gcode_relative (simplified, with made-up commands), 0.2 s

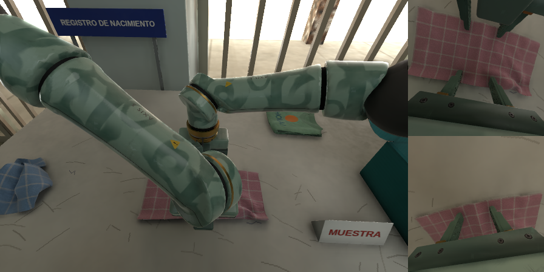R 535 22 25, -3 0 -100, 4 -100 0, 60. L 424 14 26, 34 1 -94, 2 -100 0, 60. Base. Head 3 42. Camera 221 4 425, 74 4 -67, 5 -100 0

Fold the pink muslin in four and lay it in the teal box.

T1 G91 G1 X-0.4 Y0.1 Z-7.6 A0.0 B0.2 C0.5 S60.3
T2 G91 G1 X-0.3 Y-0.3 Z-6.2 A0.0 B0.0 C0.6 S60.3
